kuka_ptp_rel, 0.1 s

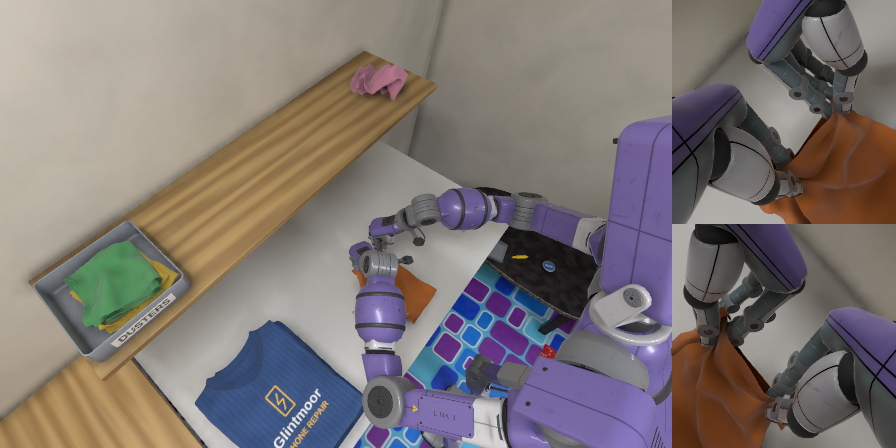R joints 70 30 -55 94 41 -66 25, 559 -61 868, -4 3 -100, 90 44 -3, 0, tips 16 39 124, 22 51 126, 4 47 125, -13 47 121. L joints 70 24 -56 93 37 -69 28, 551 19 867, -5 -3 -100, -89 45 3, 0, tips 16 -40 125, 22 -53 127, 7 -53 126, -12 -47 121. Torso joints 452. Base. Camera 305 451 1826, 36 -42 -83, -76 -65 0

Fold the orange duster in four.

R: PTP_REL {A1 -0.31, A2 0.82, A3 0.27, A4 2.64, A5 -0.17, A6 -1.41, A7 1.22}
L: PTP_REL {A1 -0.31, A2 0.64, A3 0.19, A4 2.66, A5 -0.25, A6 -1.59, A7 1.22}
L: GRIP(0.1)
